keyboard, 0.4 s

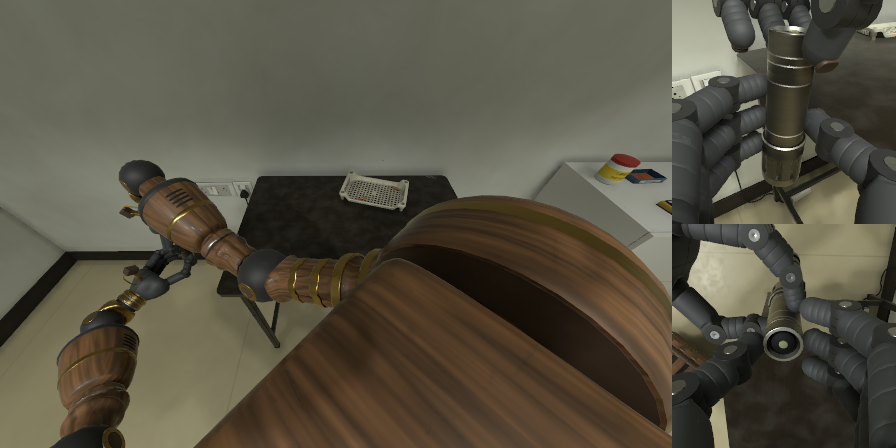R -449 528 411, -16 99 2, -10 -4 99, 24, tips 0 -22 145, 23 19 147, 0 20 147, -23 19 147. L -463 586 407, 45 2 89, 88 15 -45, 21, tips 0 21 144, 23 -18 146, 0 -18 146, -23 -20 146. Camera 671, 0 74 68, 100 0 0

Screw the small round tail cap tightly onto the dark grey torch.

R> r1 k1 e9 j1 x17 thumb 0 11 -6 index 0 -3 -2 middle 0 -5 -2 ring 0 -3 -2 L> x15
